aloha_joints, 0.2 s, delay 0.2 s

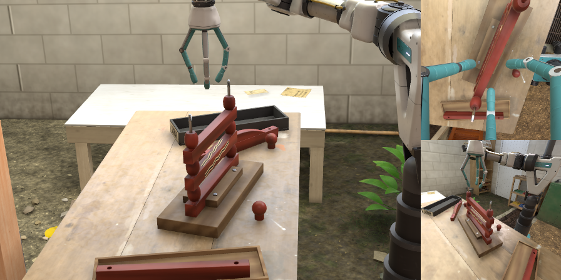R joints 100 54 -73 114 103 -109 -89, 529 -245 1071, 0 -1 -100, -88 47 0, 56, tips 0 -35 200, 30 17 199, -29 17 200. Torso joints 319. Base. Camera 494 1457 1612, 2 -92 -39, -100 0 -4
[1.743, 0.936, -1.271, 1.998, 1.794, -1.902, -1.546, 0.32, 0.000, -0.035, 0.200, 0.030, 0.017, 0.199, -0.029, 0.017, 0.200, 0.319, 0.000, 0.000, 0.000]

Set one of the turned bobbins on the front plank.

[1.742, 0.678, -1.277, 1.878, 1.764, -1.892, -1.489, 0.32, 0.000, -0.034, 0.200, 0.030, 0.018, 0.200, -0.030, 0.017, 0.200, 0.319, 0.000, 0.000, 0.000]
